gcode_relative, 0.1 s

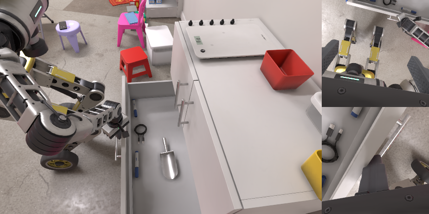R 323 -250 154, -1 0 -100, -71 -70 1, 0. L 337 -53 800, 0 0 -100, 0 -100 0, 110. Camera 446 -702 942, 9 61 -79, 99 -12 3

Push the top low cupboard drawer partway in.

T1 G91 G1 X0.6 Y0.2 Z0.0
